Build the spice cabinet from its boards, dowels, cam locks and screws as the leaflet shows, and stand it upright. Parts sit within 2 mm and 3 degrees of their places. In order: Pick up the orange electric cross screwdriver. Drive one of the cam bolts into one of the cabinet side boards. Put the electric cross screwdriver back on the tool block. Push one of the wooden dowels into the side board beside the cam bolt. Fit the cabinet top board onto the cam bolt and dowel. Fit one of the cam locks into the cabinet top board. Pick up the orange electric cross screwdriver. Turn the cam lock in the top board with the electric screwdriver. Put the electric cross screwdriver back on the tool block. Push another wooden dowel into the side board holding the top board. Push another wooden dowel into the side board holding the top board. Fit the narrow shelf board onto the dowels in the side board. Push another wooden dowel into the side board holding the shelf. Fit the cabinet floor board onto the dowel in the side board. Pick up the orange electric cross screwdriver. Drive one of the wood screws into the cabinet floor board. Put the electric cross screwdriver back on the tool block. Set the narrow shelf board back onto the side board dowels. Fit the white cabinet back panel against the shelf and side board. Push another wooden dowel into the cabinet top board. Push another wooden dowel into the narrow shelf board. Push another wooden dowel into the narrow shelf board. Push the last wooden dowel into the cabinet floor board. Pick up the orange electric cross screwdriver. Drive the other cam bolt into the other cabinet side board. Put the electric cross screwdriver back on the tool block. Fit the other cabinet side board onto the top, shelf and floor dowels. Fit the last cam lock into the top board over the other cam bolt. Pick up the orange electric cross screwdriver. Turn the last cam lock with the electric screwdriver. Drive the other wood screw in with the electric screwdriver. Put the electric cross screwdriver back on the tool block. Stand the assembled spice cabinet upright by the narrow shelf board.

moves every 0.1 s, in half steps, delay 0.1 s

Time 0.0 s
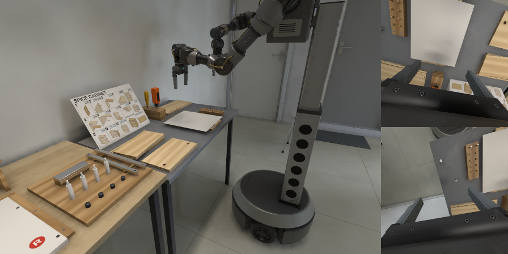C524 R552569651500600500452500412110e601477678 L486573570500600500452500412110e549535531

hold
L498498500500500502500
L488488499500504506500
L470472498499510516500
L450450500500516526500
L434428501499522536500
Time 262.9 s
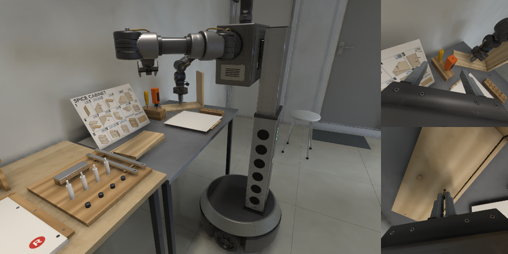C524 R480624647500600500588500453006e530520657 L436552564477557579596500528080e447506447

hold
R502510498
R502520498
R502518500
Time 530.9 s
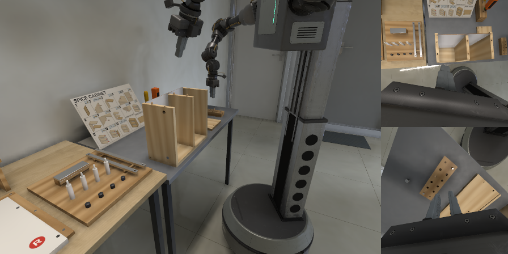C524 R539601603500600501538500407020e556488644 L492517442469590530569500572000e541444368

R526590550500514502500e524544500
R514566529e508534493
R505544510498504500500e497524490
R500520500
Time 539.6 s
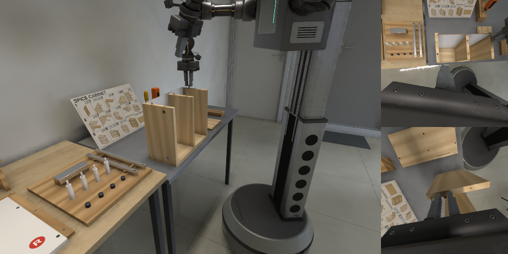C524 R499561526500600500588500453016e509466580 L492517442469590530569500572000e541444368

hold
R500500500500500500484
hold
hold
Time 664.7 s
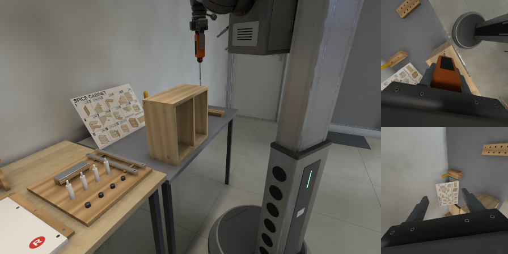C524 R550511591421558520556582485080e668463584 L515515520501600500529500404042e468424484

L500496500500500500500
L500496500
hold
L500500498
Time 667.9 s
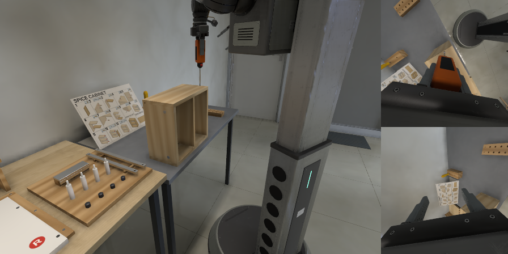C524 R551511591421557521556582485080e668463584 L515522519499600501529501404042e468428488

hold
L498530500
hold
hold
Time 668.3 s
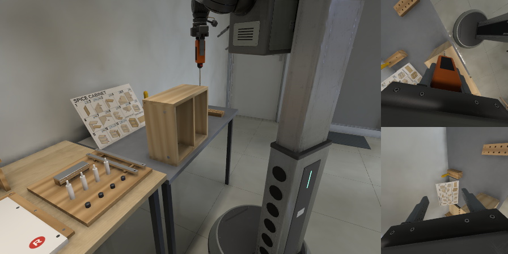C524 R551511591421557521556582485080e668463584 L515522519499600501529501404042e468429488

hold
L498528500
L498528500
L498528500
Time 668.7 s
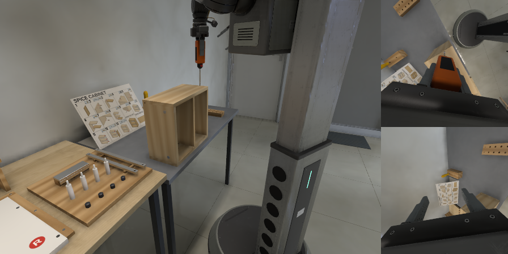C524 R551511591421557521556582485080e668463584 L515522519499600500529501404042e468429488

L498528500
L498528500
L498528500
L498528500
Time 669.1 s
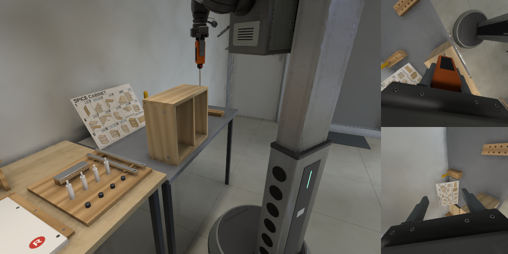C524 R551511591421557521556582485080e668463584 L515523519499600500529501404042e468429488

L498528500
L498528500
L498528500
L498528500
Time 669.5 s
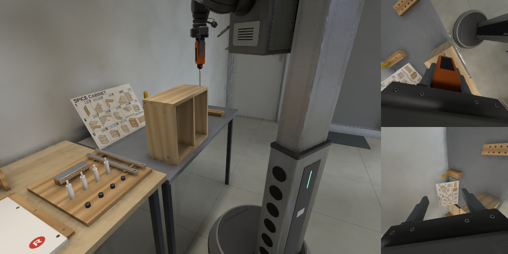C524 R551511591421557521556582485080e668463584 L515523519499600500530501404042e468430488

L498528500
L498528500
L498528500
L498528500
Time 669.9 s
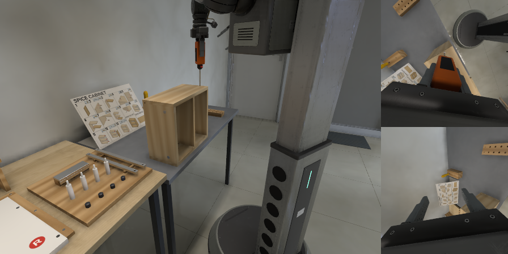C524 R551511591421557521556582485080e668463584 L515523519499600500530501405042e468430489

L498528500
L498528500
L498528500
L498528500
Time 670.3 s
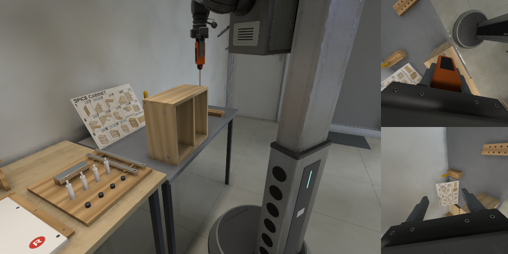C524 R551511591421557521556582485080e668463584 L515524519499600500530501405042e467430489

L498528500
L498528500
L498528500
L498528500
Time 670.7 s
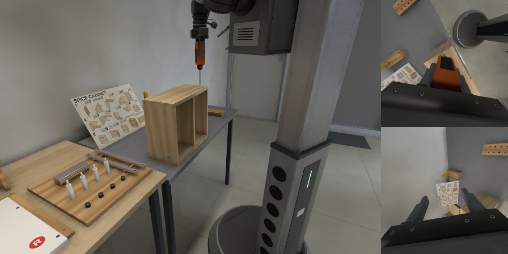C524 R551511591421557521556582485080e668463584 L515524519499600500530501405042e467430489

L498530500
hold
hold
hold
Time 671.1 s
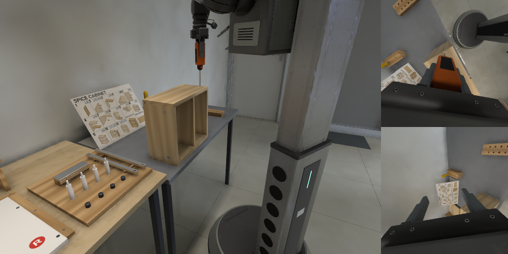C524 R551510591421557521556582485080e668463584 L515524519499600501530501405042e467431489

L498530500
hold
hold
L498532500
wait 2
L498534500
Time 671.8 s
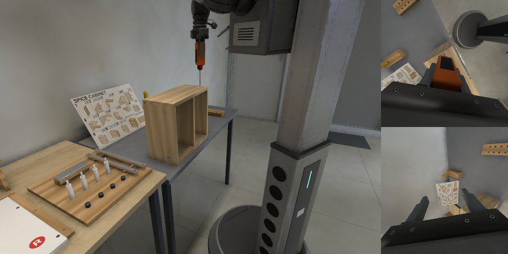C524 R551510591421557521556582485080e668463584 L515524519499600501531501405042e467431489

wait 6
L498514500e498504500
L498492500e499488490
L498466500e501474482
L500446498e502464478
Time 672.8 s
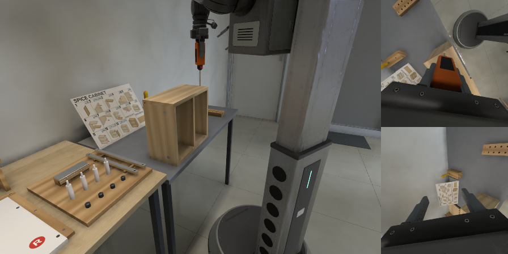C524 R551511591421558521556582485080e668463584 L515524519499600501530501405042e468430488

L502456496e503472484
Le502488494
hold
hold
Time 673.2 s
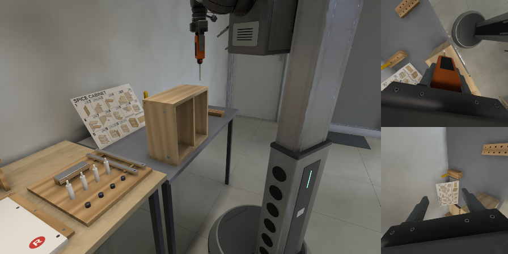C524 R551510591421558521556582485080e668463584 L515517519500600500528500404042e468425485

hold
hold
L502500498
L502500498
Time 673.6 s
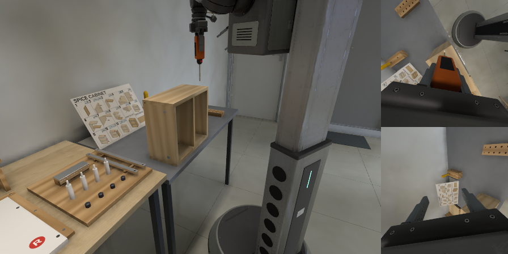C524 R550511592421558520556582485080e668463584 L514517520501600500528500404042e468425485

hold
hold
hold
B504500497
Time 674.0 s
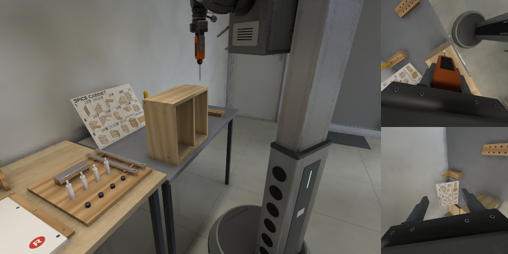C524 R551511591421558520556582485080e668463584 L514517519500600500528500404042e468425485

B514500487
B529499473
B542498460
R499510516 B552498453
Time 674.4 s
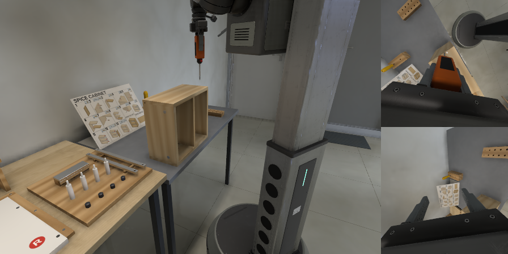C524 R552510594421557522555582485080e670463586 L514517523500600501526500404042e466425495

R501510516 L499504516 B556497450
B555497450
B549498457
R505492488 B538499468
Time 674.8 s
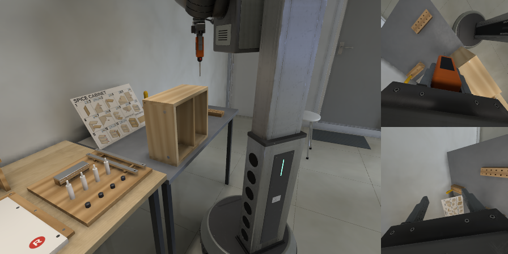C524 R565512624426558534552581475080e679463593 L516518559501600499511499401042e465425533

B523499479
B509500490
R497494488
hold
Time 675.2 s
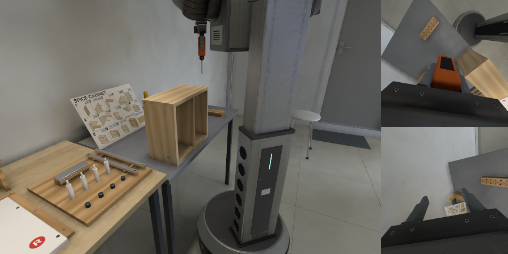C524 R573511635428558539550582472080e684463597 L519518574500600499504499400042e466425551

L500496494
hold
hold
hold
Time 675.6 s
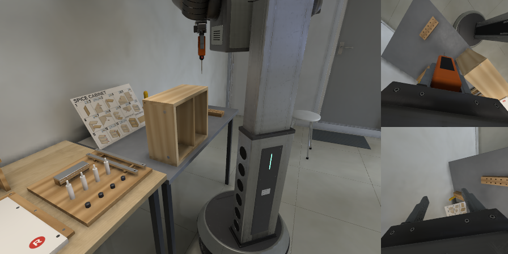C524 R572511633428558539550582472080e684463597 L519517572501600500504500400042e466425551

hold
hold
L464520507500468500500
L431546519500436500500
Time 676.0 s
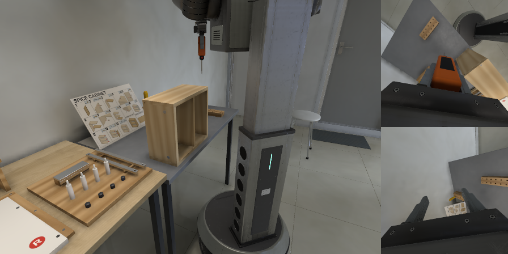C524 R572511633428558539550582472080e684463597 L519517572500600500504500400042e466425551

L412560527500420500500
L408560527500418500500
L412558525500418500500e448550482
L415556522500420502500e452548482
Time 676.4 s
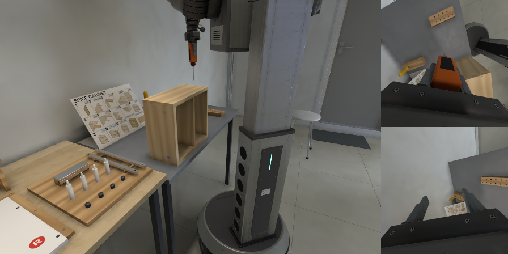C524 R572511633428558539550582472080e684463597 L503528577501600500552499415042e454435548

L417556522500420502500e456548481
L416556524500418502500e458550481
L414558525502418502500e462550481
L412558525502420502500e466548480
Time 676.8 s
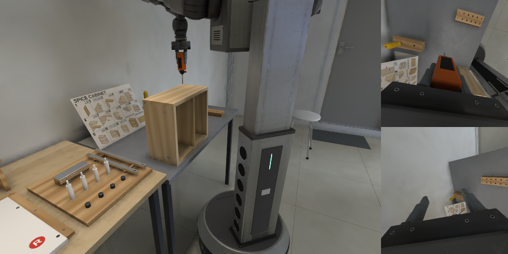C524 R572511633428558539550582472080e684463597 L486541582500600499591499458042e445446545

L414558525502420500500e473550484
L414556525500420500500e477548486
L416556524500418502500e483550491
L416556526502420502500e487550493
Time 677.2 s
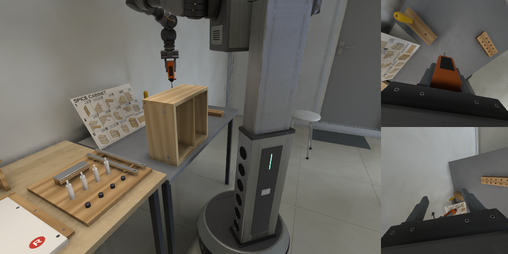C524 R572511633428558539550582472080e684463597 L467553587500600499599500515042e439457541

L416556526502420502500e490546495
L414556527502418500500
L416556526502420500500
L422556524500424500500
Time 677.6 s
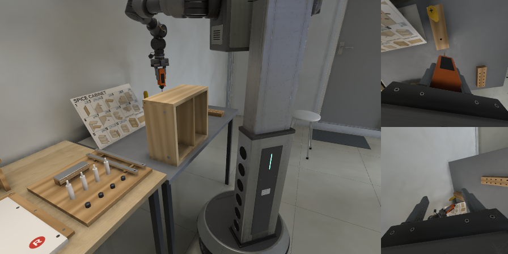C524 R572511633428558539550582472080e684463597 L450566593500600500574500567042e437467540

L451548516500452502500
L483540507
L502522504502498502500
hold
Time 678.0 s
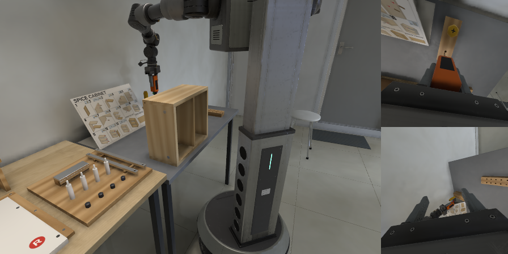C524 R572511633428558539550582472080e684463597 L438577596500600499546501589042e439477542

hold
hold
hold
hold
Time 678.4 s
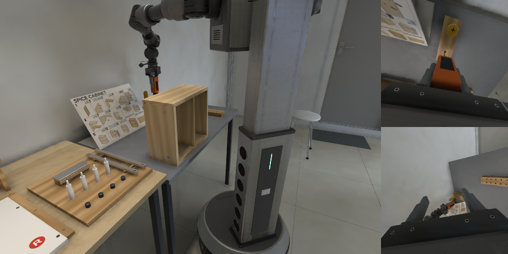C524 R572511633428558539550582472080e684463597 L439578596500600500546500589042e439477542

hold
L502494500
hold
hold
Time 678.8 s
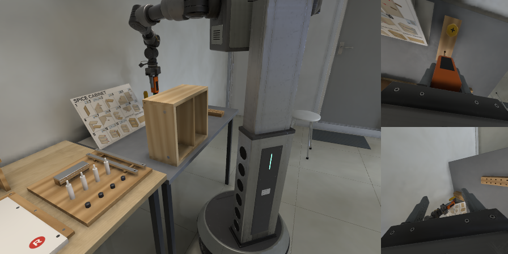C524 R572511633428558539550582472080e684463597 L439577596500600500546500589042e439477543

hold
L500512500
L500526502
L500538502
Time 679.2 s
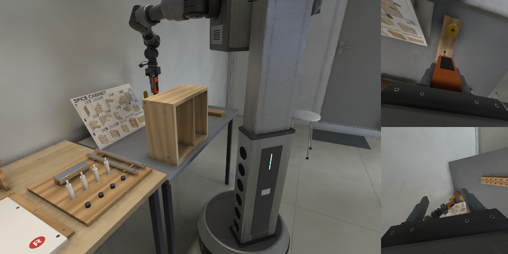C524 R572511633428558539550582472080e684463597 L439579596500600500546500589042e439478543

L500542504
L500552500
L500558500
L500554500
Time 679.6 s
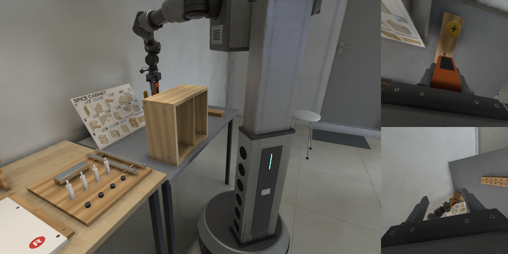C524 R572511633428558539550582472080e684463597 L439590596500600500546500589042e442485545

L502540500
L500520498
L502504500
L500498500500498500500
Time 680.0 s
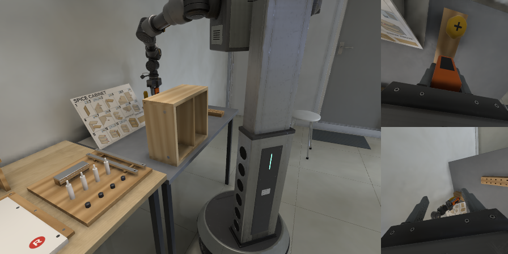C524 R572511633428558539550582472080e684463597 L439597597500600500546500589042e446491546

hold
hold
L500498498500500500528
hold
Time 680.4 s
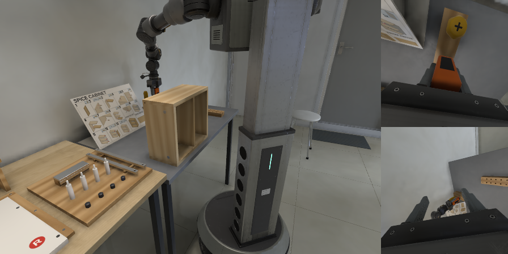C524 R572511633428558539550582472080e684463597 L439597597500600500545500589042e446492546

hold
L502500500
L502496500
L500468500
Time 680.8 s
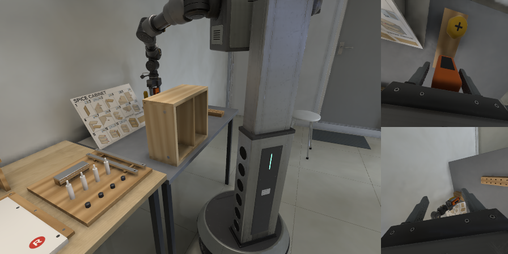C524 R572511633428558539550582472080e684463597 L439597597500600500545500589070e446491546

L498438500
L500420500
L502418498e477436492
L500418498e481436487
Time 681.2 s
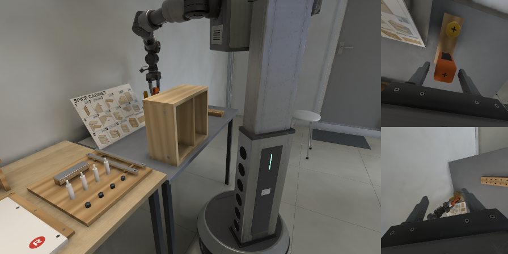C524 R572511633428558539550582472080e684463597 L439584597500600500545500589070e442484544

L500426500e485450489
L500452500
hold
hold
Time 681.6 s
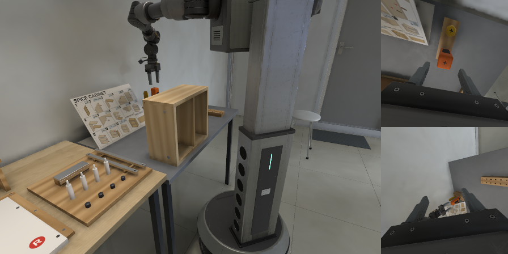C524 R572511633428558539550582472080e684463597 L439572596500600500545500589070e438474542

hold
L500500500
hold
B500500502
B500500506
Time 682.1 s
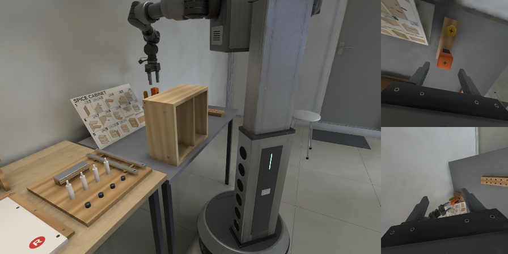C524 R572511633428558539550582472080e684463597 L439572596500600500545500589070e438474542

B500500513
B500500521
B500500528
R496500498 B500500535
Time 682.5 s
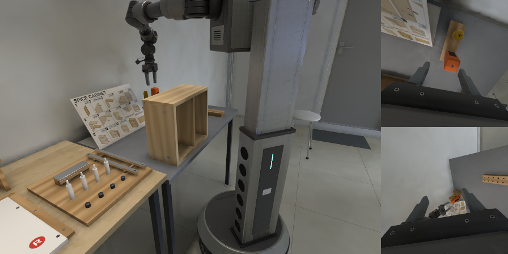C524 R565511633427558536551582474080e680463600 L434572590500600500541500591070e436474538

L498500496 B500500541
B500500547
R498498498 B500500553
B500500559
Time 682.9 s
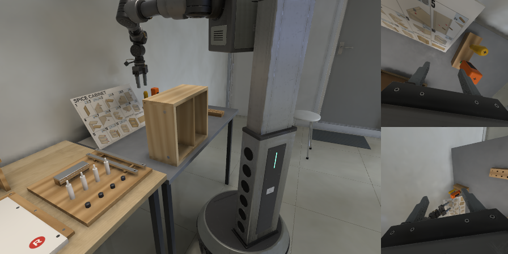C524 R546511630423558527554582481080e665463612 L421572571500600500529500596070e431474521

L498500498 B500500564
B500500568
R498500498 B500500573
B500500576
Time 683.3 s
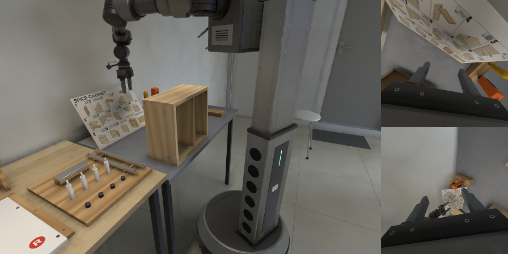C524 R518511622419558511557582492080e639463626 L406572540500600500510500599070e426474493

B500500580
B500500581
B500500584
L502500498 B500500586
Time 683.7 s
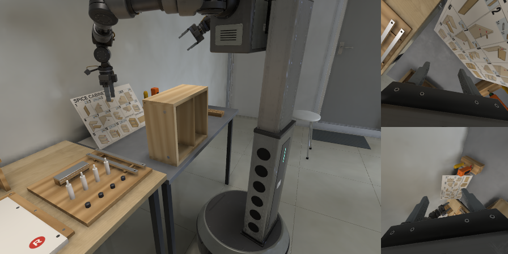C524 R486511604419558492557582505080e604463636 L397572498500600500487500599070e427474458

B500500586
B500500586
B500500588
B499500587
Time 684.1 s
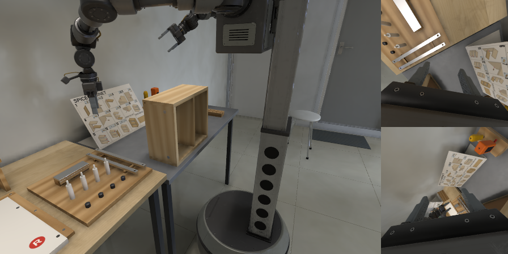C524 R458511577423558472554582520080e564463638 L399572452500600500462500593070e438474421

B499500586
B500500582
R502498500 B500500580
L500498500 B500500576
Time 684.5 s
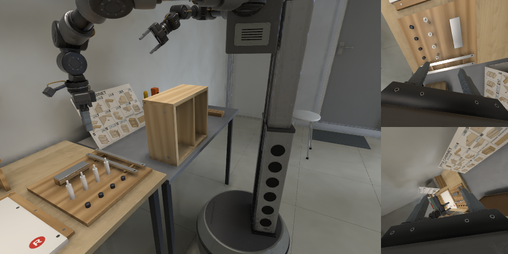C524 R438511544433558454548582533080e525463630 L412572409500600500441500580070e457474388

B500500574
B500500569
B500500563
L500500502 B500500558
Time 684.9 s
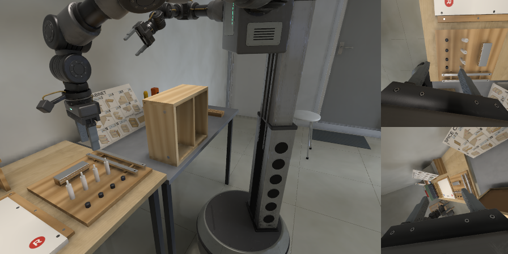C524 R428511514444558441540582542080e494463615 L431572376500600500425500566070e480474364

B500500554
R500500504 B500500548
L500498502 B500500542
B500500535
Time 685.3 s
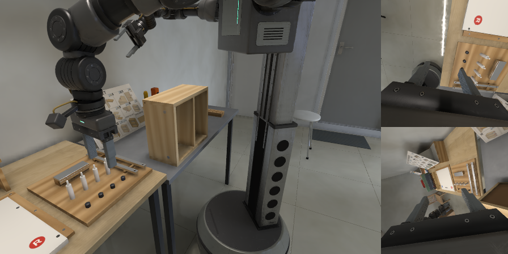C524 R425511491454558433533582547080e474463600 L448572355500600500416500554070e500474350

L500498502 B500500528
R500500504 B500500521
L498500502 B500500514
R500500506 L496500504
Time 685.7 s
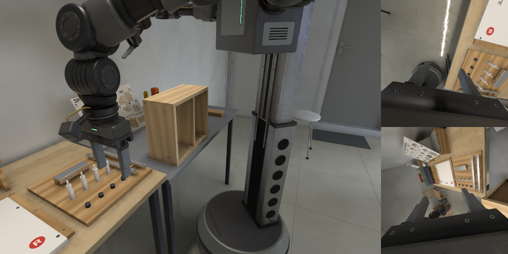C524 R424511479459558429529582550080e464463591 L458572346500600500412500547070e512474344

hold
hold
hold
hold
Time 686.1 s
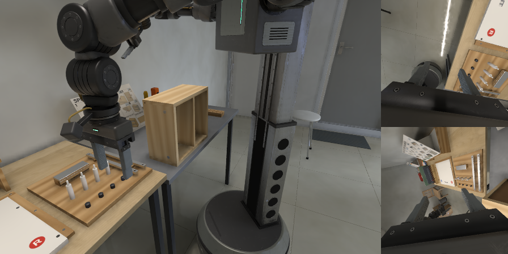C524 R424511479460558429529582550080e463463590 L459572345500600500412500547070e513474344

hold
L515512543507486512475
L529522588516472525500
L541526611520464531500
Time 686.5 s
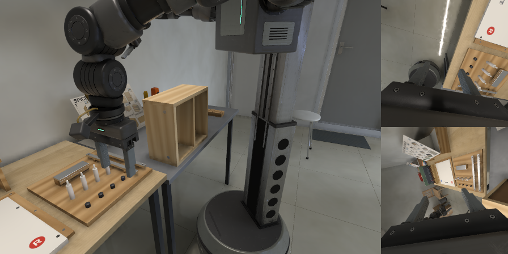C524 R424511479460558429529582550080e463463590 L460574351495600503409495541070e515474342

L541522611524464530500
L539524613526464530500
L537524612528464528500e560546473
L537524612530466526500
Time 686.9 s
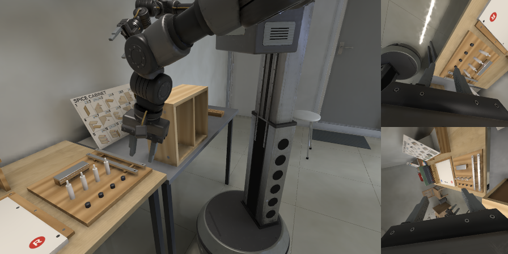C524 R425511479459558429529582550080e463463590 L468579374472595514406470514045e530483332

L539522613534466525500
L541522613536468525500
L540520609536470525500
L540520609538472523500
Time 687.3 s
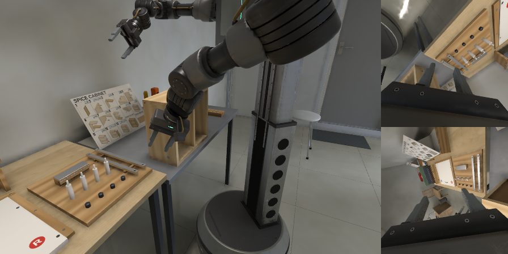C524 R424511479459558429529582550080e463463590 L476584397452584526412455484045e540496330

L541520611540472523500e550600526
L540520609542472521500
L540520609542474521500
L542520607544476521500
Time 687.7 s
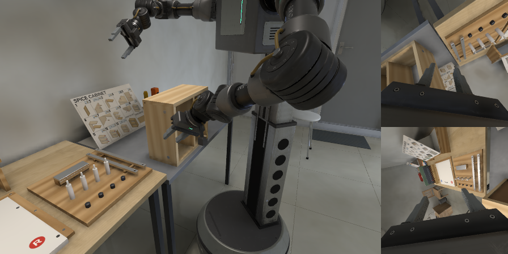C524 R424511479459558429529582550080e463463590 L484588419435567536425452455045e550516335

L542520607544478521500
L542518605544480519500e553608590
L542518607546482519500e550598599
L542518607548484518500e550588603
